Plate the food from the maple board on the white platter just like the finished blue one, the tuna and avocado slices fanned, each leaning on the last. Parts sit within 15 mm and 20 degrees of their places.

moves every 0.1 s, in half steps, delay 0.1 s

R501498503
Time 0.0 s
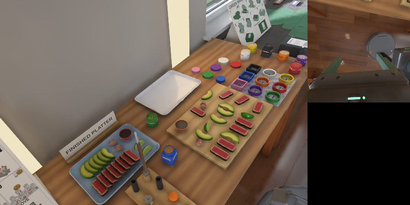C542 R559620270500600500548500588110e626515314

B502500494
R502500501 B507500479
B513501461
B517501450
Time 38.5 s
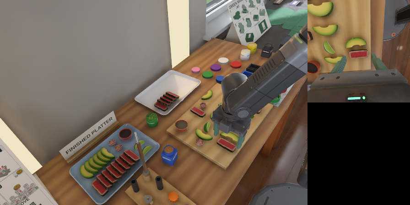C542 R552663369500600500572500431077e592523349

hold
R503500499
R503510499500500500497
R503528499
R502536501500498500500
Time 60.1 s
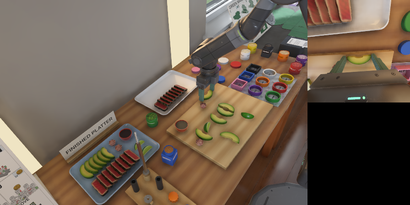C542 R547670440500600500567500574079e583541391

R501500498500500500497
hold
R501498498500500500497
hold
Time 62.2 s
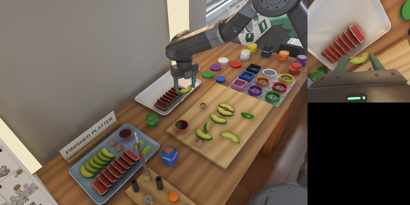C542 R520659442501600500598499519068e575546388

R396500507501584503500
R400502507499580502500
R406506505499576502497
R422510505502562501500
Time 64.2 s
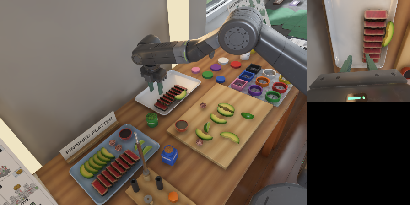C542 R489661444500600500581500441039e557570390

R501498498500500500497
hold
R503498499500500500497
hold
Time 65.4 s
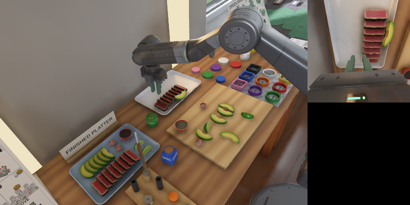C542 R489661444500600501581501441021e558570389

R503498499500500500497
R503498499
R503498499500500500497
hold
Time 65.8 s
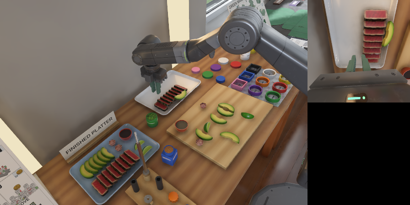C542 R489661444500600501581500441015e557570389

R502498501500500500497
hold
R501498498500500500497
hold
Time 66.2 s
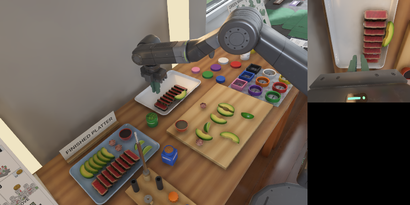C542 R489661444500600500581500441007e557570390

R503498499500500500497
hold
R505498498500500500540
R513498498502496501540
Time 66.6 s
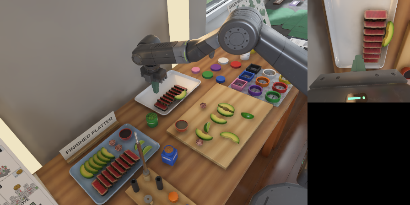C542 R489661444500600500581500441000e557570390

R523498496503488504540
R532496495505472507540
R538496493511456508540
R542498494515442510540
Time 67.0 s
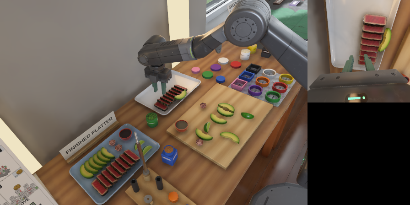C542 R495661443496600503588505454043e561564389

R545498493519432511533
R549496495525426509500
R549496493527424508500
R552498492529422505500
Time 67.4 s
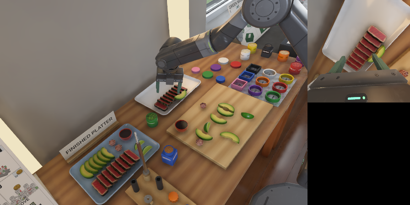C542 R504661442484598515599515505084e569550385

R550498491531426501500
R545498493530436500500
R540498494525450500500
R537498495516468500500
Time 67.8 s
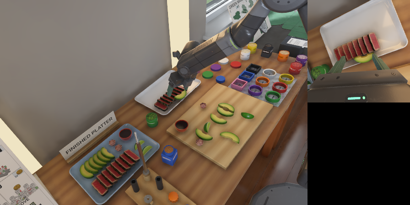C542 R514660441472593524582509556084e577541381

R530498496509482500500
hold
hold
R501498498
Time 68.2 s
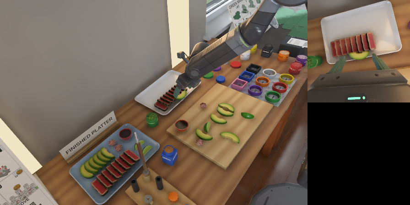C542 R519660440469591527575506566084e580538381

hold
hold
R498512504501500498500
R493526508
R491528509
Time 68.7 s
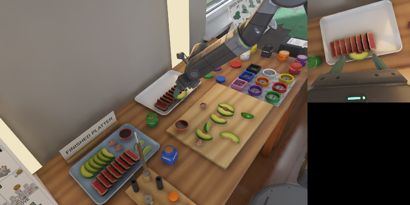C542 R518662441470592527575505566084e580539381

R494520506
R498512504
R499506502
R500502500
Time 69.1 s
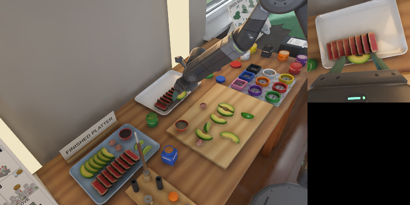C542 R517667442470592527575505566084e576542383

hold
hold
R503498499500498500497
R503498499500498500496
R500498500500500500500
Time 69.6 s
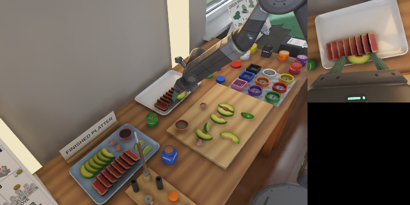C542 R517667442470592527574505567084e576543384

hold
R501498498500500500497
R503498499
R503498499500500500497
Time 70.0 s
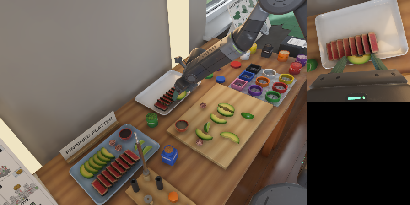C542 R517667442470592527574505567077e576543383

hold
R501498498500500500497
hold
hold
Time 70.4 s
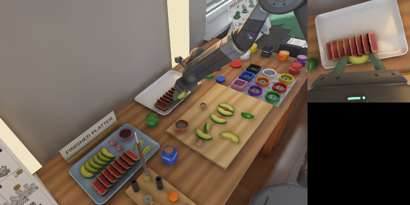C542 R517667442470592526574505567073e576543383

R502498501500500500497
hold
hold
hold
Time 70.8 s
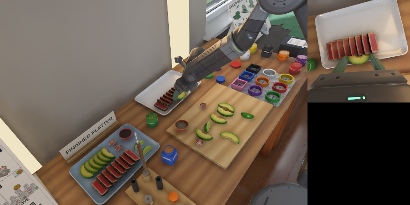C542 R517667442470592526574505567070e576543384

R501480498
R498464499500504500497
R477462501492520502496
R452472504481538501508
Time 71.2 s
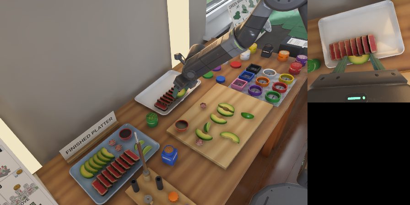C542 R516662442471592527577506564069e578541382

R440484506472554501500
R440494506470566502508
R443498505470570500500
R443500505474570497500
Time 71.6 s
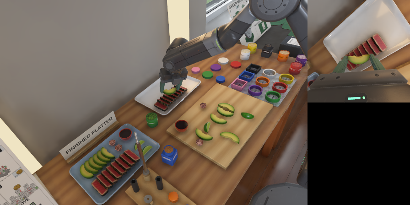C542 R503659444480596518596515524069e572546383

R445502504477568496508
R450506504480564496500
R454506505482560495500
R459508505483556493500
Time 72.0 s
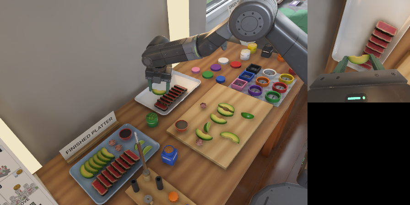C542 R491660445491599509596511473068e563559387

R461510504486550492500
R464512503490544492500
R470510502494534494500
R474510502496522495500
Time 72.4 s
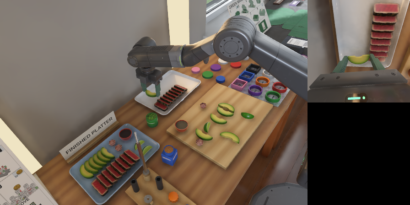C542 R482663445499600501578501438069e553579390

R480508503498510499500
R486506501500504500500
R494500499
hold
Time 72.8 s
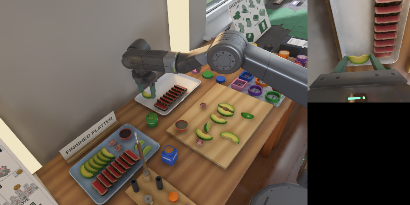C542 R478665446500600500575500434069e551586391

hold
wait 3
R504498502
hold
hold
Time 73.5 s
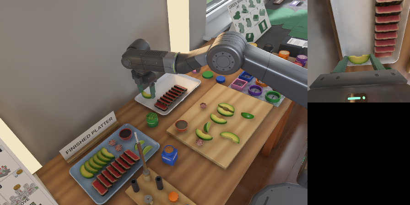C542 R478665446500600500575500434069e551587391

hold
R503512499
R502526496
R501530498
R503522499
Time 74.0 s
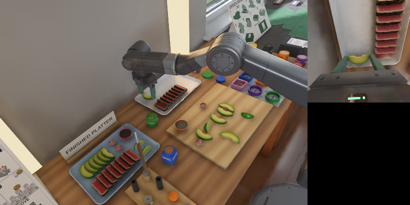C542 R478668446500600500575500434069e550588391

R503514499
R503506499499500502510
R503502499500500500509
hold
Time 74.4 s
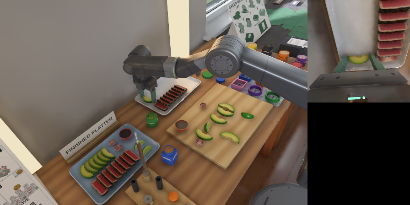C542 R478672446500600500575500434069e550590391

hold
hold
hold
R501494498
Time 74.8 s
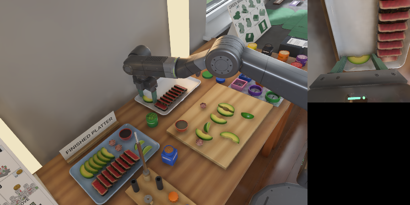C542 R478672446500600500575500434079e550590391

R501476498
R504458497
R515448485
R527448471499500502506
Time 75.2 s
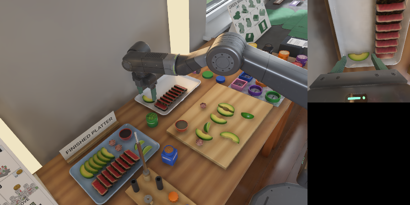C542 R479666445500600500575500434078e550588391

R537460461
R544478453500502500500
R550490446
R555494441
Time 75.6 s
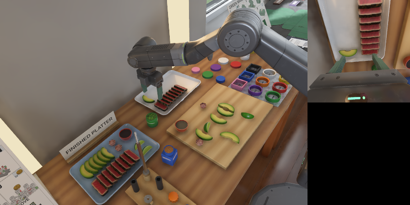C542 R486659436500600500574500433084e556569386

R559496434
R562498429500502500500
R569498424
R574498420
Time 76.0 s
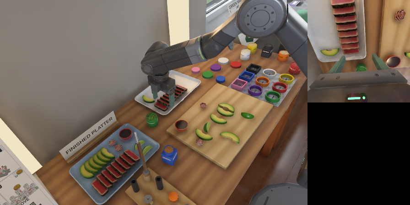C542 R499659422499600500574501433084e563553378

R579498413498502499500
R581500410
R582502408
R582504408
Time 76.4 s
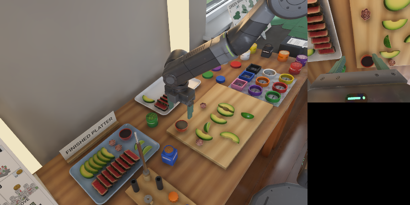C542 R518659400499600500573500432084e576536365

R576508416500502500500
R563512430
R548512449
R533508465
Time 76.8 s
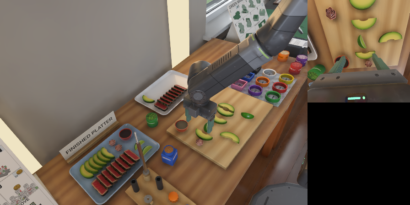C542 R531662386499600500573501431084e581531359

R517504482
hold
hold
hold
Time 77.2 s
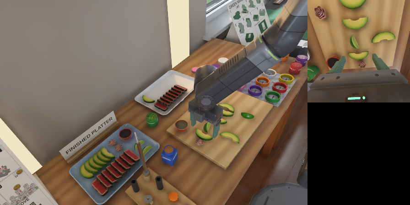C542 R534663383499600500573500431084e583529356

R504518502
R503536504501502498497
R501536503
R500522500500500500500
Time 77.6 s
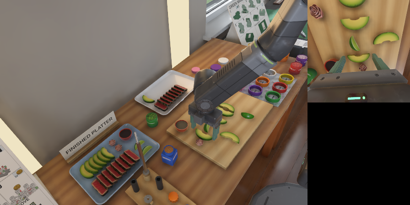C542 R534668383500600500572500431084e579531357

R503510499500498500497
hold
R503498499500500500497
hold
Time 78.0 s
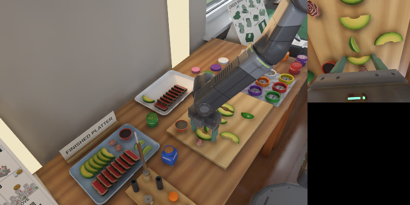C542 R534670383501600500572500431075e577533358

R502498501499500502497
hold
hold
R503498499500500500497
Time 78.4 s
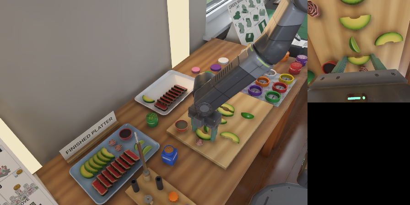C542 R534670383500600500572500431073e577533358

hold
R503494499
R503478499
R498462504500500500497
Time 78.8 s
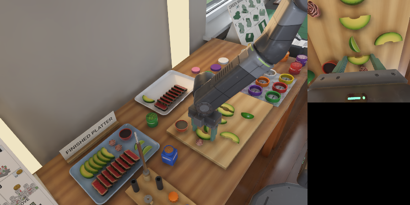C542 R534669383500600500572499431071e577533358

R480452528498500504496
R460454556495500504508
R443470578489500508500
R432490591486498513508
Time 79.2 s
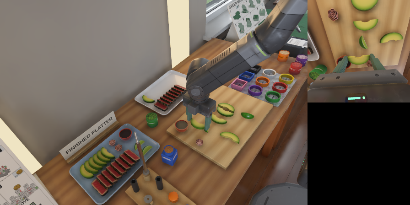C542 R526659394497600495573499431069e580532363

R428498595484498516500
R428498595484498516500
R430498594484498516500
R432498591484500516500
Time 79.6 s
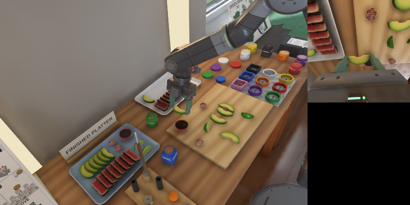C542 R510659414486598483574499433069e574543379

R435498585484500516500
R439500583485498515500
R443502576485498515500
R445504570488500514500
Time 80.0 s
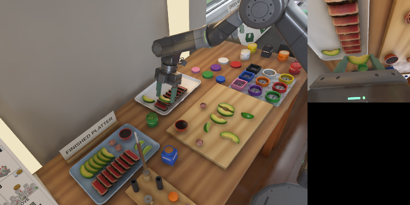C542 R497659431478594473575499433069e569553390

R450508566492500511500
R456514560492500510500
R463516551493500508500
R470514538
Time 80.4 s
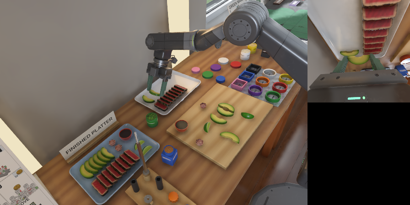C542 R486662446470589465575499434069e563575403

R478512527
R489508517
R496502507
hold
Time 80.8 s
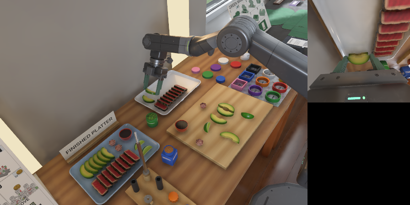C542 R482665450470589465575499434069e562582406

R501498498
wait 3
R499512497
R497526494499500502500
R497528494
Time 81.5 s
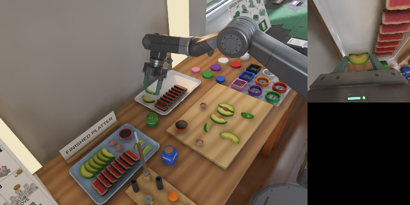C542 R482667450470589465575500434069e561584406

R499522497
R501514498
R503506499500500500510
R503500499500500500509
